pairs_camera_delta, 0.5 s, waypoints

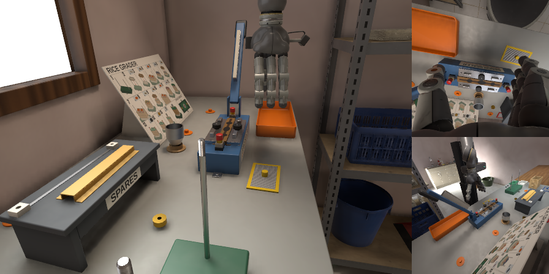R 177 -131 729, 4 92 39, -11 39 -91, 152, tips 0 -92 176, 30 90 178, 0 90 178, -30 90 178. Base. Camera 356, -4 -92 -39

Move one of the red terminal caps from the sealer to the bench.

position x=+3 y=+63 z=+26 rotation rx=+0.0 ry=+0.0 rz=+0.0 | base forward=+0 left=+0 turn_left=+0.0
